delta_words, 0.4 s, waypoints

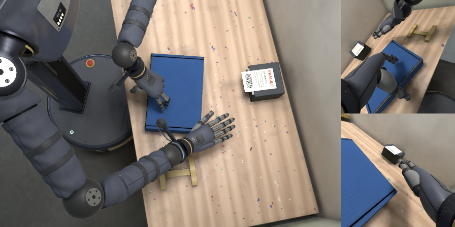R 122 1201 205, 18 95 27, 88 -28 39, 30, tips 56 104 74, 27 144 96, 4 153 102, -18 145 98, -40 125 83. L -69 1154 307, -15 98 -10, -90 -10 42, 96, tips 15 12 123, 24 -106 124, 6 -107 125, -10 -40 66, -21 -39 60. Base. Camera 1266, 1 98 21, 100 -1 0

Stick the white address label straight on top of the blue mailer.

R left 26 up 38 near 5 tipnear 2 ccw 1 tipleft 8 close 1m500500500r500500500l500500500 L right 62 up 22 near 2 tipnear 2 ccw 6 tipright 10 close 28t499479501i500520501m500518500r500500500l500500499 B500500500
